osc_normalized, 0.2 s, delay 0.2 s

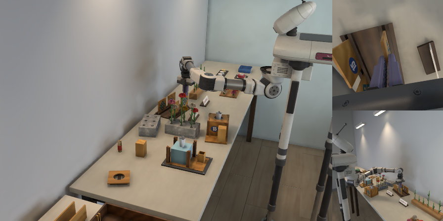R 781 -135 919, 0 -1 -100, -98 20 0, 5. Base. Camera 135 1923 1742, 33 -86 -40, -93 -36 2

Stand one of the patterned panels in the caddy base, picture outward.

[-0.108, 0.166, 0.251, 0.003, -0.008, 0.143, 1.00, 0.000, 0.000, 0.000]
